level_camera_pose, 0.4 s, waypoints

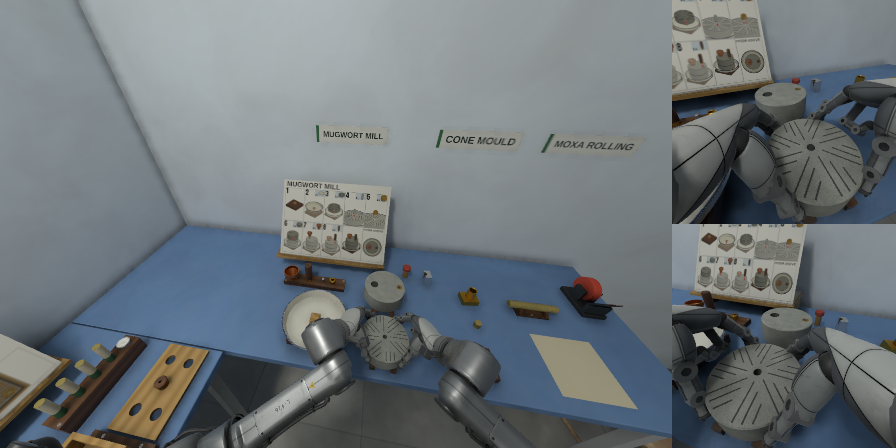R 183 667 336, -51 85 12, 17 -4 98, 104, tips 8 -14 131, 22 117 133, 5 105 135, -11 43 71. L 104 669 349, 52 85 -6, -16 3 -99, 104, tips 8 14 131, 23 -114 134, 5 -105 135, -11 -44 71. Base. Camera 716, 0 59 81, 100 0 0
R546667334449585512517496598104t500500500i500500500m500500500r500500500 L526667337552585494484503401104t500500500i500500500m500500500r500500500 B500500500

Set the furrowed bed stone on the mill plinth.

R543665334448585512516497599095t501516504i503492503m502496500r500501497 L528665337553585494484503401090t502454503i501523505m501518500r500500495
